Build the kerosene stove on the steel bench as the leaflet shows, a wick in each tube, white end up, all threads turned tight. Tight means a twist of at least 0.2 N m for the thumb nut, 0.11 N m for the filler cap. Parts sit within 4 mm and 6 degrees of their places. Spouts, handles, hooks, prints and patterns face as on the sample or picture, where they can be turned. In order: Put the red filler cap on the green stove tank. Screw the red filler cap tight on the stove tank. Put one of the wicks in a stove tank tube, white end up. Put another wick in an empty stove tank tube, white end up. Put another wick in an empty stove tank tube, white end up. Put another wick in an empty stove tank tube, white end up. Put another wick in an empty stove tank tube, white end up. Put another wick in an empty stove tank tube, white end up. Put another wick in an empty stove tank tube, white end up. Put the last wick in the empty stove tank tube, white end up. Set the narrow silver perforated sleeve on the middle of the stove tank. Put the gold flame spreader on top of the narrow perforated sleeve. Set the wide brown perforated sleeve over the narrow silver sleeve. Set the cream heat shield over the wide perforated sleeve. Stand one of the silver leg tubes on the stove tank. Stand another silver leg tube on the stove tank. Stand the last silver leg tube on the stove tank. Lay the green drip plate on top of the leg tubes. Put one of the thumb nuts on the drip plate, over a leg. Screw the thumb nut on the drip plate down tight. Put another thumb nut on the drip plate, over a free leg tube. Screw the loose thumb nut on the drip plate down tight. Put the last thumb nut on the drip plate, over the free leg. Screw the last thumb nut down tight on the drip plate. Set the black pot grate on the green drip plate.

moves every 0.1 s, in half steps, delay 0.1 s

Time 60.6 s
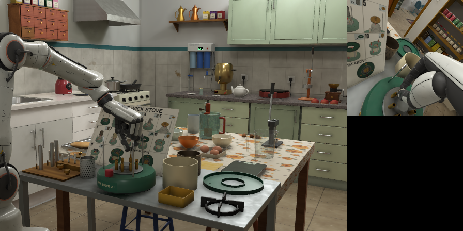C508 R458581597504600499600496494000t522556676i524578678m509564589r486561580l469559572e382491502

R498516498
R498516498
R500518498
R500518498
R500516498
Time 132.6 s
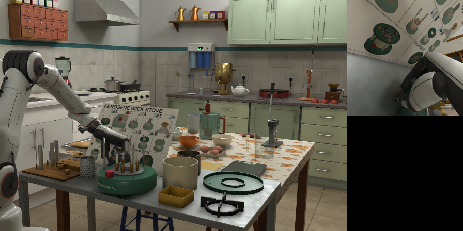C508 R443610613516591461592500538002t521548677i523581679m509562605r486557594l470555585e385502531

Rt500505500i501494500
R500496498t500504499i500497499m500500499r500500499
R500490498t501507498i501497498m500500496r500500496l501501497
R498490496500504500500t499500500i500504500m499500500r499500500l501500500
R494494494500508500500t499498501i499505501l500500501
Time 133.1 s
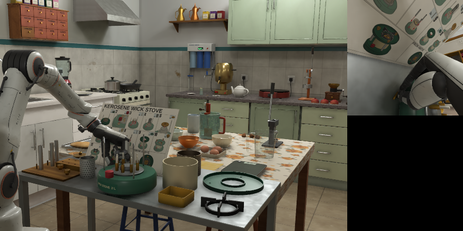C508 R443608613516591461593500537000t522555676i524576677m509562603r486557592l470556583e385502530

R492498494500510500500r500500502
R492498492500512500500t500499500m500500501
R494498492500514500500
R500498492500518500500
R506498490500522500500
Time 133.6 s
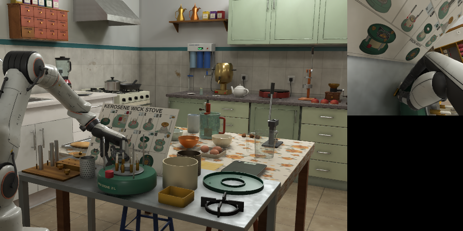C508 R441608612511591459597500525000t521553676i523580678m508562605r486557593l469555585e385503533

R505500488
R505500484
R505500482
R507502480498502500500
R507502482i498504501
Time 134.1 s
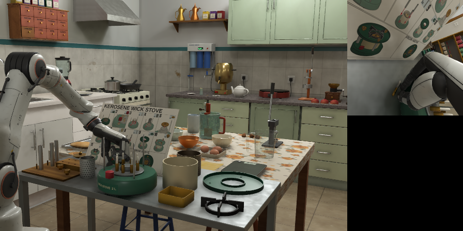C508 R442608610509591459598500520000t521553676i524577677m508562605r486557593l469555585e385503533

Ri498506501
R502502490i498508502
R500502496
R498502500i498509502
R500506502i498508502
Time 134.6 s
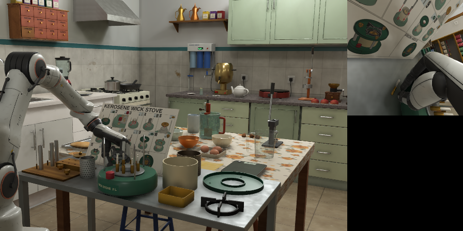C508 R442609609508591459598500518000t521553676i523580678m508562606r486557593l469555585e385503533

R500510500i498506502
R500508498
hold
Ri499501500
Ri499500499
Ri500499499
R500500500i500498499
